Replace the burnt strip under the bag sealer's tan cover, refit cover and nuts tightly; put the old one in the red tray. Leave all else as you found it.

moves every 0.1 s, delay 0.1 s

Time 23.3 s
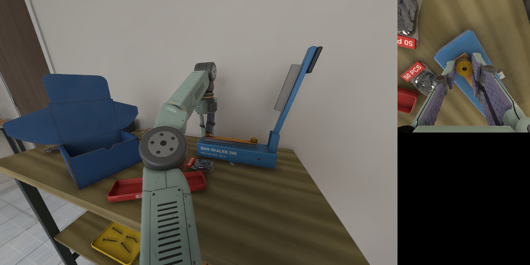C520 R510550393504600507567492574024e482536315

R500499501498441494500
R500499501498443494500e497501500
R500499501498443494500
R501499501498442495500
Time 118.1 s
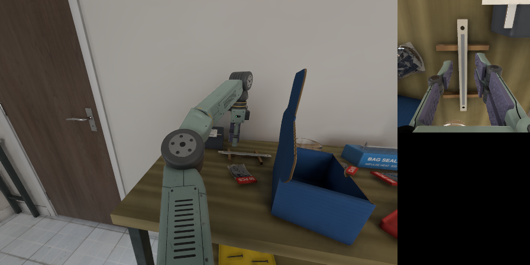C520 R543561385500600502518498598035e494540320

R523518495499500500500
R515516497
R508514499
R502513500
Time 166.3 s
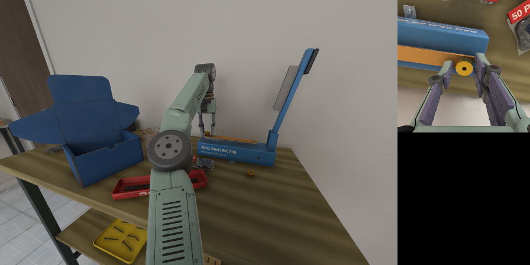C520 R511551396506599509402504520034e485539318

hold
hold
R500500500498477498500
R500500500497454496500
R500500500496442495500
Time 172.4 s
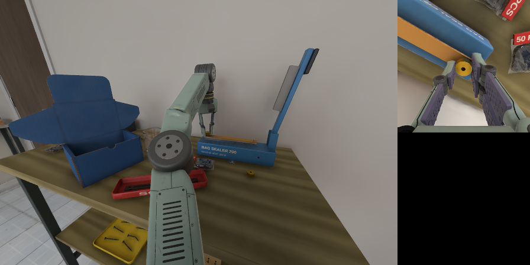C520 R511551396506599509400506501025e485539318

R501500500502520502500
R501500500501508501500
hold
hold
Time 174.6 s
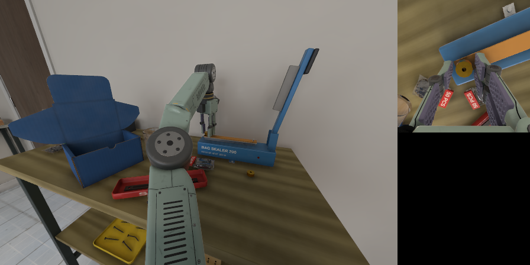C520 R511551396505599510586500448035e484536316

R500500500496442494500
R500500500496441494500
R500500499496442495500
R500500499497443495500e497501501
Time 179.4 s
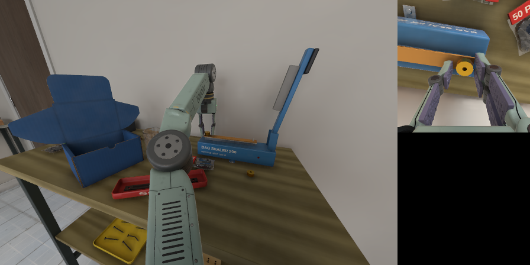C520 R511551396506599509402504519035e485539318

hold
R500500500499478498500
R500500500497455496500
R500499500496443494500
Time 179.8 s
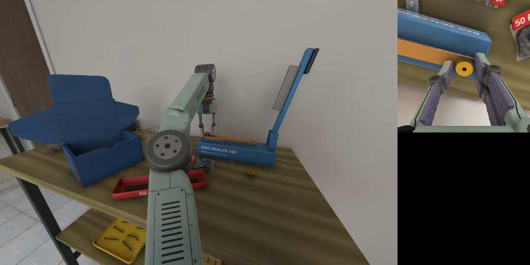C520 R511551396506599509400506500035e484539318

R500499500497441494500
R499500501497441495500
R499500500496443495500
R500500500496441494500
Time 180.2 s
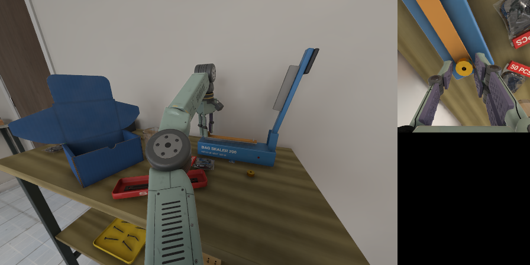C520 R511551397506599509433511426035e484538317

R500500500497442494500
R500500500497443495500
R500500500496441495500
R500500500496442494500
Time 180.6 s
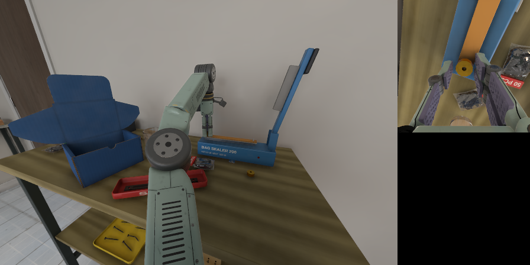C520 R511551396506599509520508402035e485537317

R499500500497443494500
R499500500497443495500
R500499500496442495500
R501500500496442495500
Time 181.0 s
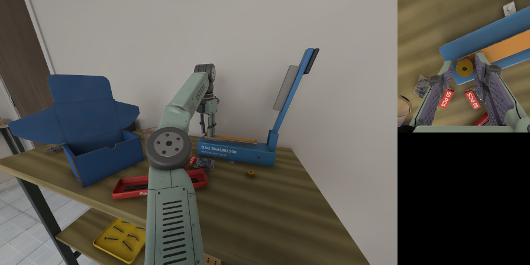C520 R511551396506599509580501440035e484537316

R500500500496442495500
R500500499497443495500e497501501
R500500499497442495500
R500500500497443494500
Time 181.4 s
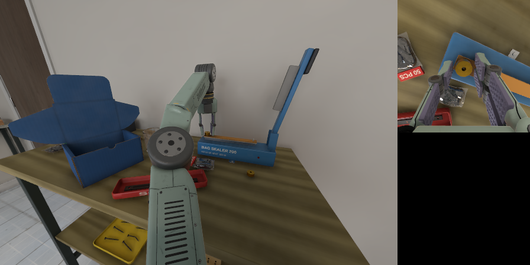C520 R511551396505599509596492527035e485537316

R500500500497442494500
R500500500496441494500e501501501
R500500500496442495500
R500500500496442495500
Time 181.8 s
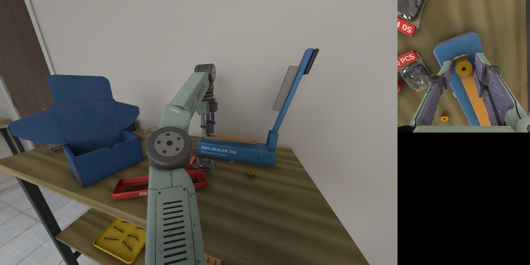C520 R511551396506599509553489584035e484536316

R500500499497443495500
R500499499497442494500e498502502
R500500500496443494500
R501501501496442494500
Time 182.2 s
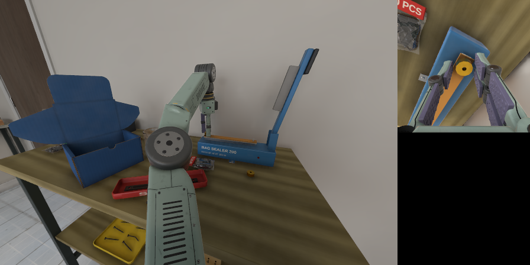C520 R511551396506599509464494593035e485537317

R501500501497445495482
R500499500498461497500
hold
R500500500500515501500
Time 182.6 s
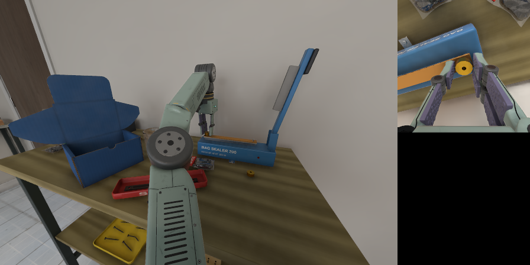C520 R511551396506599509420499561025e485536316

R500500500502541503500
R500500500503555505500
R500500500504559506500
R500500501504558505500
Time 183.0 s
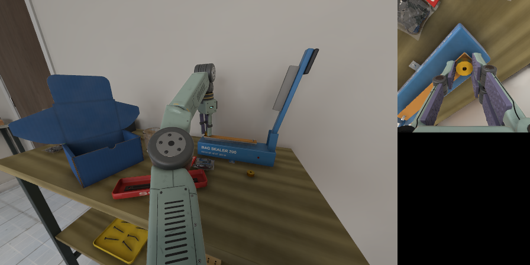C520 R511551396506599508466494594025e485537317

R501500501505558505500
R501500500505560505500
R501500500505559505500
R501500500504559505500
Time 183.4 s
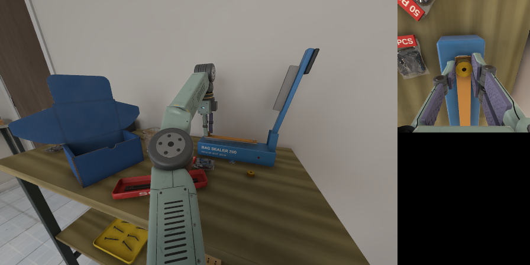C520 R510551396506599508553490584024e485538317

R501500500505560506500
R501500500505560506500
R501500500504559505500
R500500500503560505500
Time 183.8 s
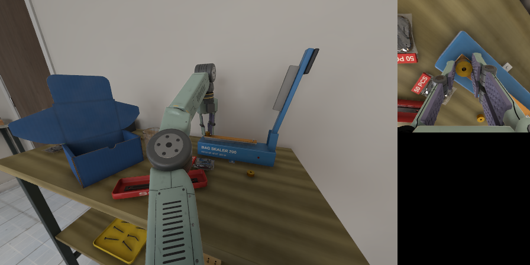C520 R510551396505599509598493517025e485538318

R501500501504559505500
R501500501504560505500
R500500500504559505500
R500500500503560505500
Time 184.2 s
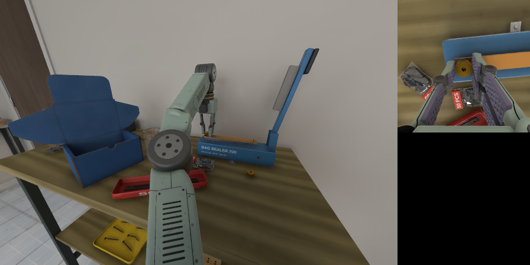C520 R511551396506599510580501440026e485539318

R499500500503560506500
R501500501504559505500
R500500501504560505500
R499501501504559506500
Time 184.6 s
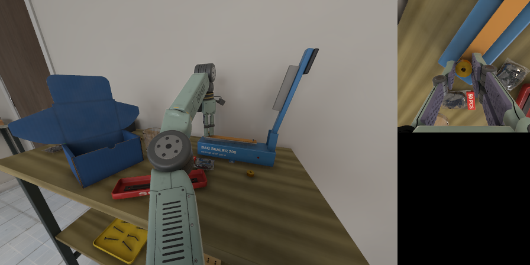C520 R511551396507599509509508401026e485540319

R500501501505559506500e498497498
R501501501505558506500
R500500501505556505500
R500500502503541503500
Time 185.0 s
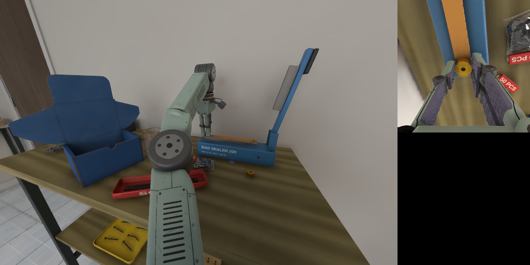C520 R511551396506599509435511425025e485539318

R501500501502523502500
R500501501502509501500
hold
hold
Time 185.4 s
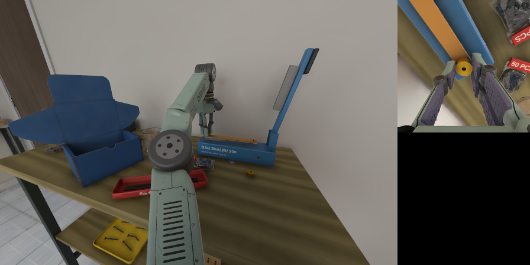C520 R511551396506599509421510440024e485539318

R500500501501508500500
R500500501501516501500
R500501501502520501500
R500501501502519501500
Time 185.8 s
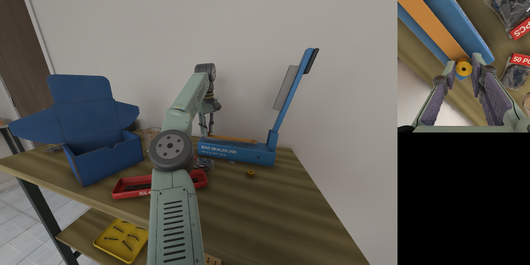C520 R511551396506599508412509454024e486539318

R500501502502512501500
R500500502501506500512
hold
hold
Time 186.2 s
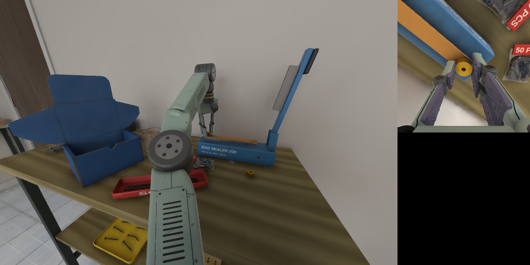C520 R511551396506599509407509465031e486539318

hold
R500500500
hold
hold
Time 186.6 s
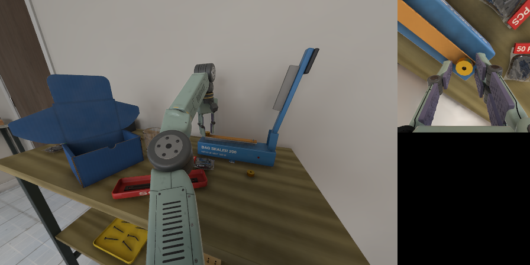C520 R511551396506599509407509465037e485539318

hold
R500491499502498500503
R501482498504495499500
R506480492507486498500
R512486484508475497500
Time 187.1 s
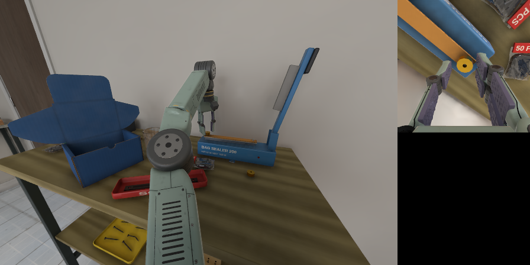C520 R511546396507599513409512460040e483537316

R516492478509469494500
R520495475508468491500
R524498472507467489500e469497484
R525499471506467488500e477499487
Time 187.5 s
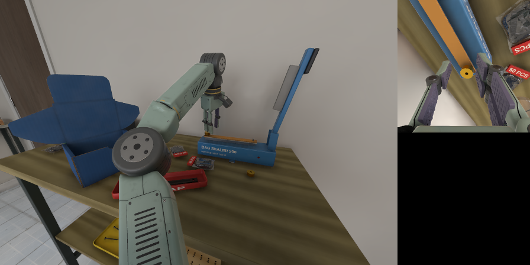C520 R518543387506596528435525428039e468534308

R526500470504466487500e482499489
R526500469502466485500e489499492
R528500467499465484500e495499496
R528501466496464484500e501500500
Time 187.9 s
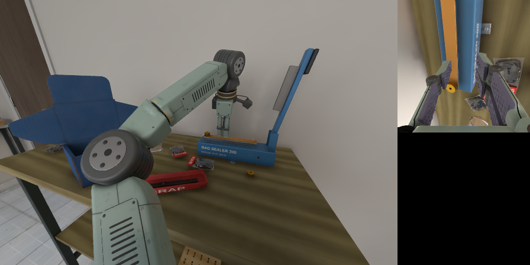C520 R529543374508592538482539410040e463534305

R528501467493465485500e507499504
R526502468490466486500e511500507
R522505472488467488500e513500508
R518510476487467491500e513500508
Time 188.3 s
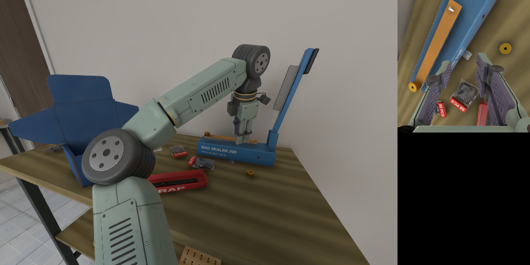C520 R540544360510594532535527410040e466534307

R514515482486469494500e512501508
R511518486486470495500e511502508
R508521489486471497500e510502507
R506523492486472500500e509502506
